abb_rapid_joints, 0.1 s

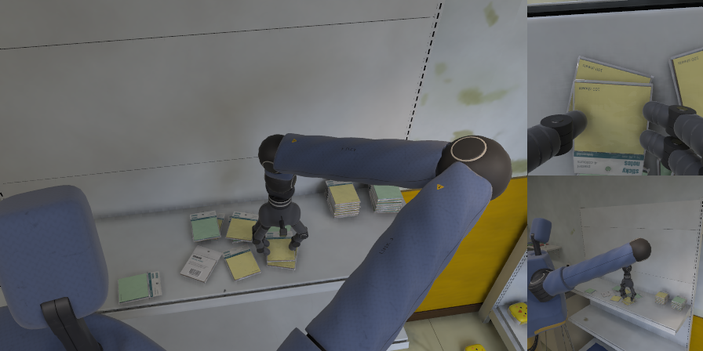R joints 114 27 -116 116 -68 13 64, 667 -73 39, 0 0 -100, -39 92 0, 52, tips 0 -39 176, 15 36 178, -15 36 178. Torso joints 878. Base. Camera -138 -337 1082, 69 27 -67, 35 -94 -1
MoveAbsJ [114.3,26.6,-115.6,116.4,-68.2,12.7,64.5], vmax, fine, tool0;
g_MoveTo 52.1;
Set_thumb [0.0,-38.9,176.4];
Set_index [15.2,35.8,177.5];
Set_middle [-15.2,35.8,177.7];
Set_torso [878.5];
Set_base [0.0,0.0,0.0];

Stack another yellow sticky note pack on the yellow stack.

MoveAbsJ [114.4,26.6,-115.7,116.4,-68.4,12.7,64.5], vmax, fine, tool0;
g_MoveTo 37.1;
Set_thumb [0.0,-27.9,174.4];
Set_index [15.2,28.8,176.7];
Set_middle [-15.2,28.7,176.9];
